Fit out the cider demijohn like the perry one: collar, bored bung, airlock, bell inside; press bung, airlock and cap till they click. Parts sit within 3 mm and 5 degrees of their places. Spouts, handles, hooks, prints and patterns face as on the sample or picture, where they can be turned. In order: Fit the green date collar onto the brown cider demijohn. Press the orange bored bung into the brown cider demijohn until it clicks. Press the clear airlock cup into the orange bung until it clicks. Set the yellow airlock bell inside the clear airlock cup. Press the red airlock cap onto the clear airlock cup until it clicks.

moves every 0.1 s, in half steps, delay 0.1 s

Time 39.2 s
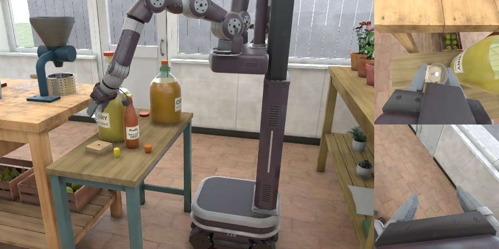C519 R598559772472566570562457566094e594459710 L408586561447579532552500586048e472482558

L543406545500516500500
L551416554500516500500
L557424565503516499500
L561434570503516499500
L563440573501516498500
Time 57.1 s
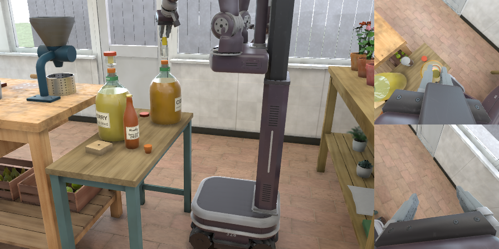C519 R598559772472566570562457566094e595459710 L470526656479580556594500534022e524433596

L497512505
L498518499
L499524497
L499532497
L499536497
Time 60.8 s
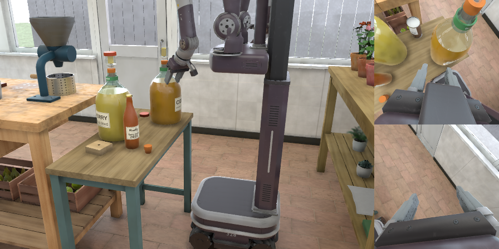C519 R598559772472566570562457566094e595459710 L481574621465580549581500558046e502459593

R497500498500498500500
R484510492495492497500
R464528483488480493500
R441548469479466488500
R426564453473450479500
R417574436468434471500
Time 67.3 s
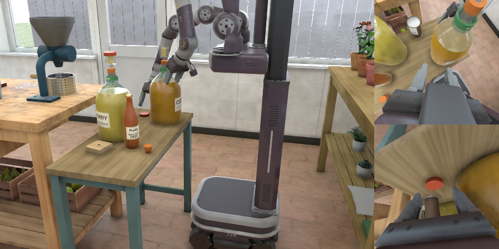C519 R441624676472579446589499454075e488517700 L480574621465580549581500558046e500459593

R484540476
R491526483
R496514491
hold
hold
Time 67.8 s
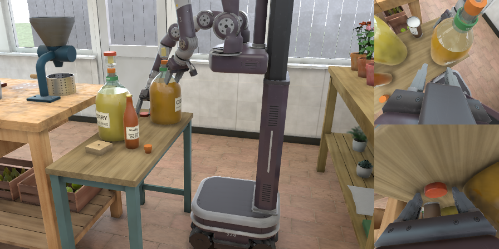C519 R438630672472579446589499454075e488524696 L480574621465580549581500558046e500459593

hold
R503498499
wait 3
R500498500500500500460
R500498500500500500460
R503498499502500501460
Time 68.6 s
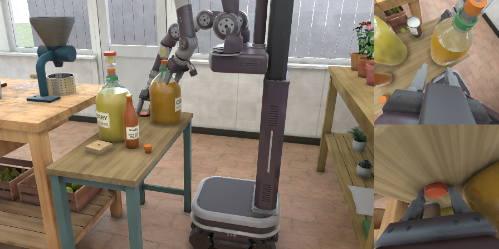C519 R438630672472579446589500454052e488524696 L480575621465580549581500558046e500459593

R503498499502500501490
R503490499500500500490
R500476500500500500490
R499452506
R496428514500502500500
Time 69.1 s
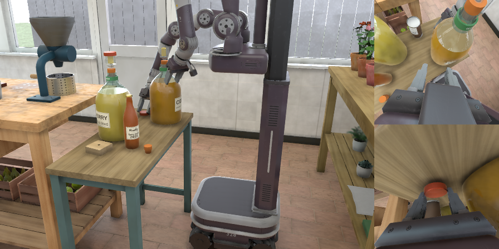C519 R438626672471580447589501454052e487519696 L480575621465580549581500558046e500459593

R494408522498504499500
R492396528498508499500
R492392528498512499500
R497392524500512500500
R501390517500512500500
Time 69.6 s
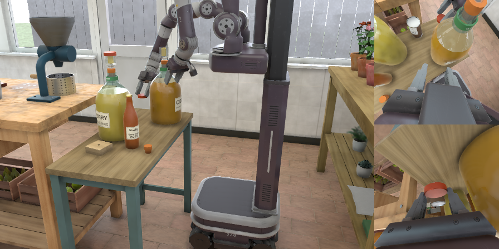C519 R436600679467579449584501446052e490495700 L480575621465580549581500558046e500459593

R505388510498514499500
R510388503498514499500
R513388498499514497500
R519390493501514498500
R524394484500514500500
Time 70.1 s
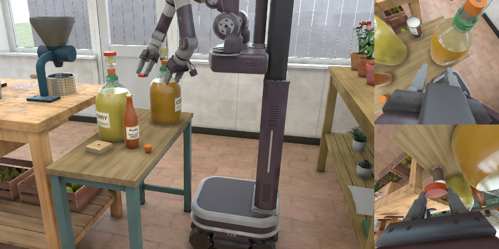C519 R438574680461579453577500437052e497474698 L480575621465580549582500558046e500459593

R527396479498514499500
R530396474498514499500
R534398471500514500500
R539398467500514500500
R545402464499512497500
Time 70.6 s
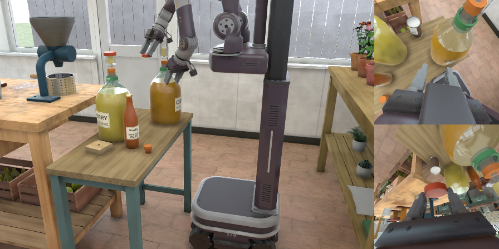C519 R447545673454579459567501426052e518447688 L480575621465580549582500558046e500459593

R550408465499514497500
R558422458498514499500
R571442449500512500500
R574468447500510500500
R568492450
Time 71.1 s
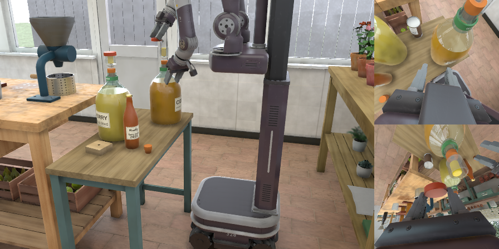C519 R460529663450579465559501419052e537436681 L480575621465580549582500558046e500459593

R554506458498502499500
R536510468
R521508480
hold
hold
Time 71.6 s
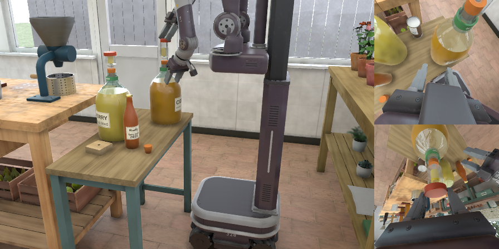C519 R471530655450579465557500418052e547434678 L480574621465580549581500558046e500459593

hold
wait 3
R499502497
R496506495
R492512493
R492514490500502500500
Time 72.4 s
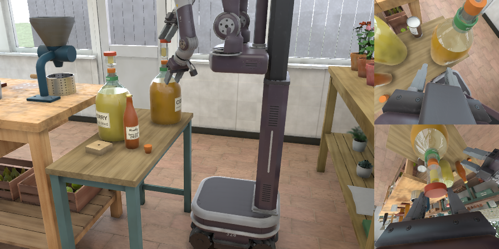C519 R470531655450579465557500418052e546434677 L480574621465580549581500558046e500459593

R495518492
R499520497
R500522500
R500524500
R502528501501500498500
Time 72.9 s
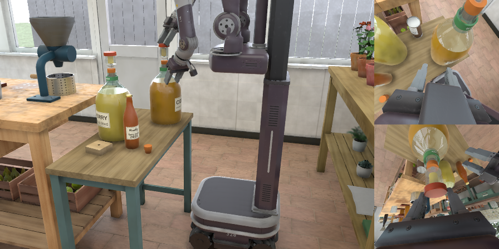C519 R468536653450579465556500417052e541437677 L480574621465580549581500558046e500459593

R502536501503500495500
R502536501
R502542501504500493500
R500544500505500491500
L495502501500500500500
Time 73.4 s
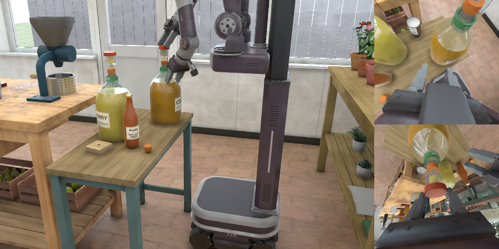C519 R469538653449579465556500417052e539438677 L481574621465580549581500558046e500460593

L495500501
hold
R500542500
R500526500502500492500
R502510501500500496500
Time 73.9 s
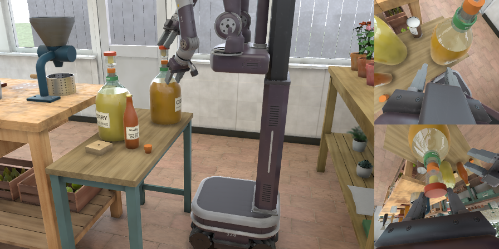C519 R469538653449579465557500418052e540438677 L481574621465580549581501558046e500460593

R500500500
R503494499500500500500
R503492499
hold
hold
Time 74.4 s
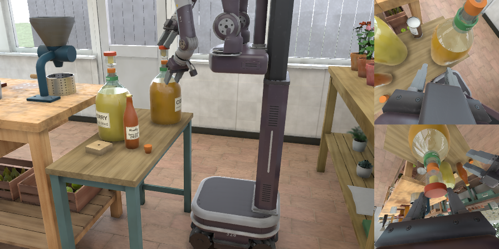C519 R469538653450579465557500418052e541438677 L480574621465580549581500558046e501459593

hold
R500494500
R500490500
R502490501
hold
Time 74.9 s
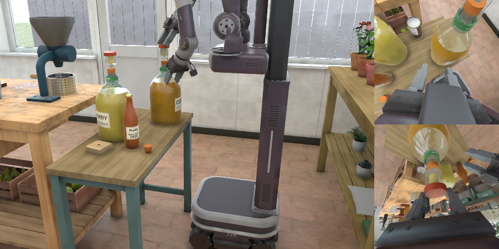C519 R469536653450579465557500418052e541437677 L480574621465580549581500558046e500459593

R503506499
R501518498
R500528500501500498500
R500534500502500497500
R503538499504500493500
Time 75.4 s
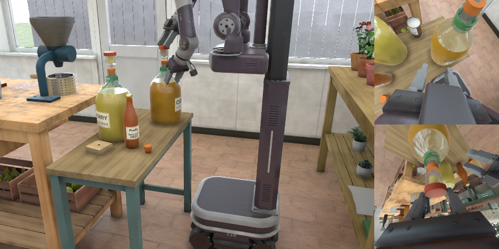C519 R469538653450579465557500418052e540438677 L480574621465580549581500558046e500459593

R502548501505500491500
R502550501
hold
R493502500498500499500
hold
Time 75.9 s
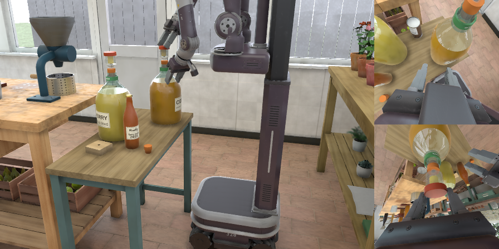C519 R469538653449579466557501418052e539438677 L481574621465580549581501558046e500460593

R493502500
hold
hold
R496502500
R497500501
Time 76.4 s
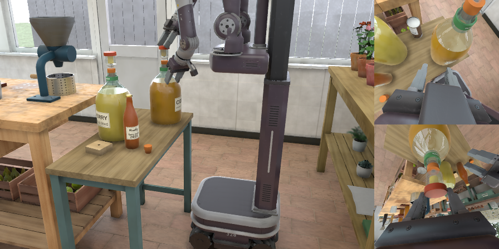C519 R469538653449579466557501418052e540438677 L481574621465580549581501558046e501459593

R500498500500500500500
hold
hold
R499496502499502497500
R499494502
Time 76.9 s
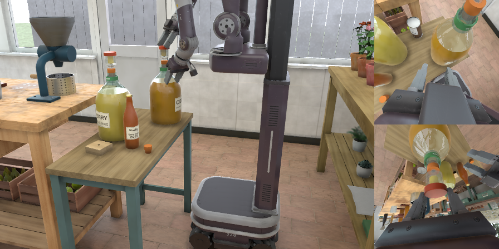C519 R469538653449579466557501418052e540438677 L480574621465580549581500558046e500459593

hold
hold
hold
hold
R500492500
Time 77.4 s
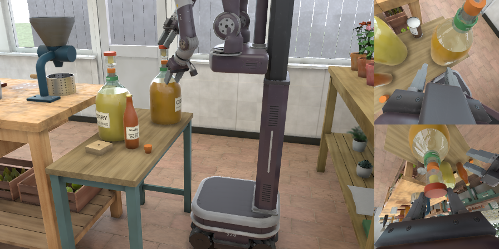C519 R468537653450580466556500417052e540437677 L480574621465580549581500558046e500459593

R502484501
R502480501
R502482501
R501488498
R501496498
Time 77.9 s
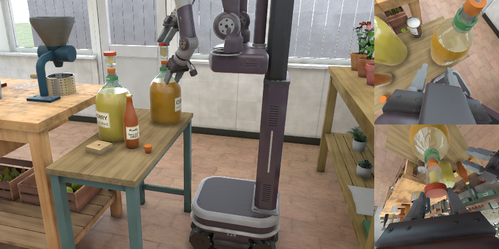C519 R468534653450580466556500417052e543435677 L480574621465580549581500558046e500459593

R501506498
R502512501
R502518501
R502520501
R503524499501500498500
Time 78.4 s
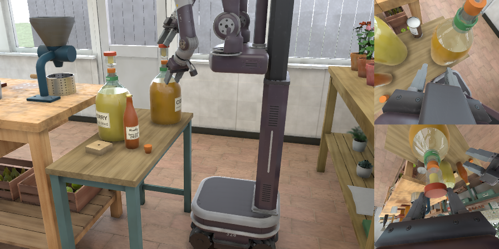C519 R468537653450579466556500417052e541437677 L480574621465580549581500558046e500459593

R502536501505500496500
R498540499505500496500
R500542500504500493500
R500544500
hold
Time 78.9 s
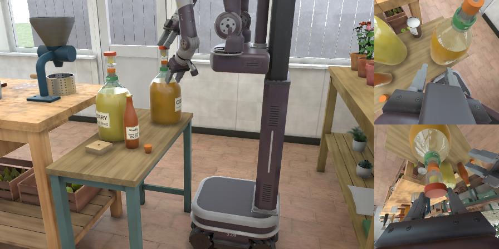C519 R469538653449579467556501417052e539438676 L481574621465580549582501558046e500460593

hold
hold
R500528500501500494500
R501514503500500496500
R499504502498500496500
R500498500
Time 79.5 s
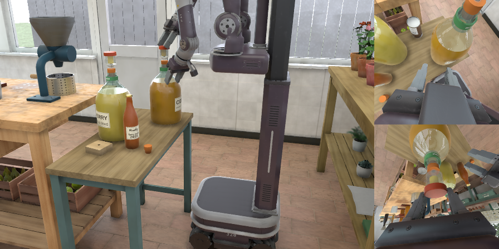C519 R469538653449579466556501417052e540438677 L480575621465580549581500558046e500460593

hold
hold
hold
hold
R500496500
hold
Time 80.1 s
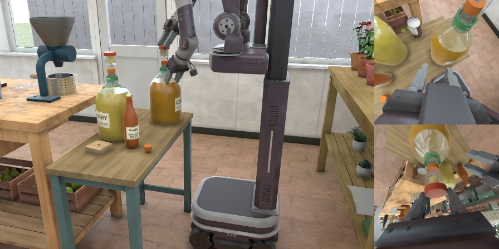C519 R469538653450580466556501417052e540438676 L480574621465580549581500558046e501459593

hold
hold
hold
R500494500497500501523
hold
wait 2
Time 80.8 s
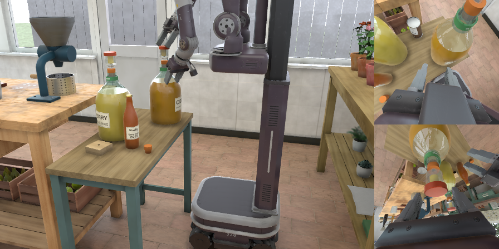C519 R468537653450579466556500417075e540437677 L480574621465580549581500558046e500459593

hold
hold
R502500501
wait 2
R510486506
R521470512
R537448525
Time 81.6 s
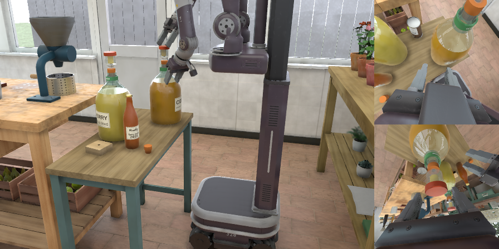C519 R470535655450579466556500417075e543436677 L480574621465580549582500558046e500459593

R552434534
R567438543
R574450547
R562468540501500498500
R543484529
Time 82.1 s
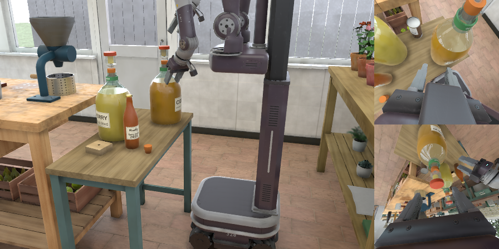C519 R484522664449579466556500417075e563431678 L480574621465580549582500558046e500459593

R521496515
R509500505
hold
hold
hold
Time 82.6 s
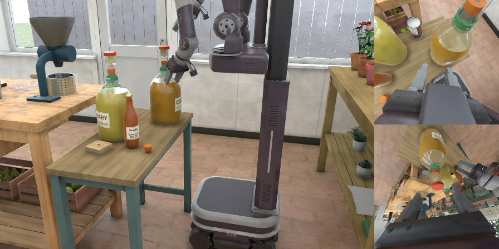C519 R488521667450579466556500417075e570431677 L480574621465580549582500558046e500459593

hold
hold
hold
hold
hold
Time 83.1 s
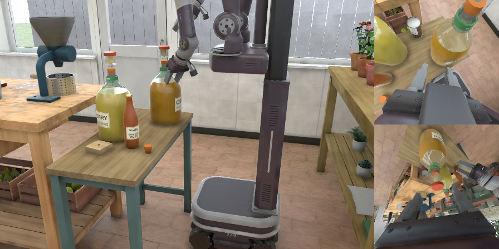C519 R489521667450580466556500417075e570431677 L480574621465580549581500558046e500459593

hold
hold
hold
hold
hold
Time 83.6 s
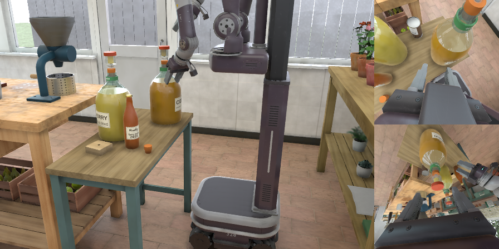C519 R489521667450580466556500417075e570431677 L480574621465580549581500558046e500459593

done
